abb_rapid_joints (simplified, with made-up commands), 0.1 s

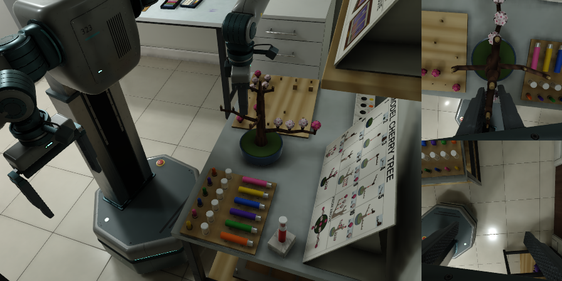R joints 98 80 -78 135 105 -103 57, 382 -400 288, 0 0 -100, 0 -100 0, 128. L joints 105 29 -108 116 98 -76 111, 521 106 190, -1 2 -100, 46 -89 -2, 25. Torso joints 687. Camera 950 -577 868, -46 54 -71, 82 55 -11
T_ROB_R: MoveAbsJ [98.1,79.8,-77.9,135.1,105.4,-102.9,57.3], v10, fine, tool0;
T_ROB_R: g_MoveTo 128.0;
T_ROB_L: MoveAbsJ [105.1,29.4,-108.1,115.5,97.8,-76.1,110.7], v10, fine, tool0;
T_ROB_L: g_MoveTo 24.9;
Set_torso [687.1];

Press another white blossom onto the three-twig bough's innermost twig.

T_ROB_R: MoveAbsJ [98.1,79.7,-78.0,135.1,105.3,-102.9,57.3], v10, fine, tool0;
T_ROB_L: MoveAbsJ [104.7,29.3,-108.3,115.5,97.3,-75.9,110.8], v20, fine, tool0;
T_ROB_L: g_MoveTo 0.0;
